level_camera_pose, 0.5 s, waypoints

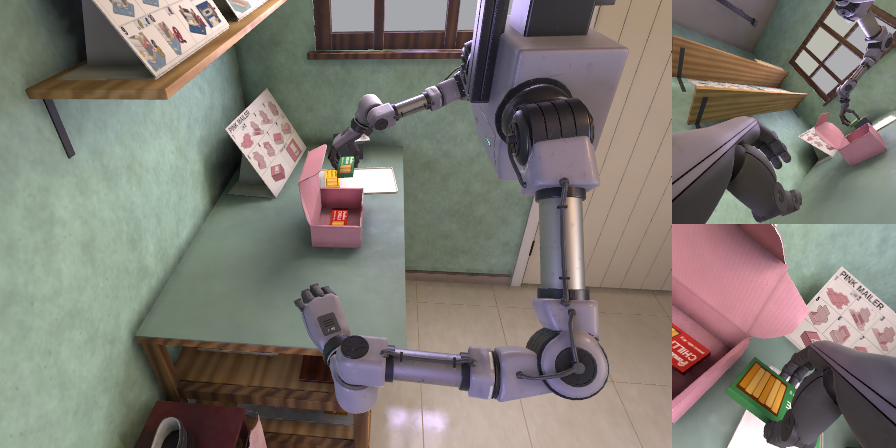R 8 737 1391, 8 100 -1, -99 8 7, 51, tips 15 13 124, 23 79 125, 5 79 125, -14 79 122, -34 73 110. L -55 681 650, -29 62 73, 23 79 -57, 36, tips 15 -21 124, 23 -72 125, 5 -73 125, -13 -73 122, -34 -73 109. Base. Camera 1653, -2 58 81, 100 4 0
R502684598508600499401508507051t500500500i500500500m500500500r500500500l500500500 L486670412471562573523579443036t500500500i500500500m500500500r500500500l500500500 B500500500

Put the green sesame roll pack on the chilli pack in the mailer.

R495687552501600500400501509036t501515498i499492499m500495499r500498500 Lr501500500
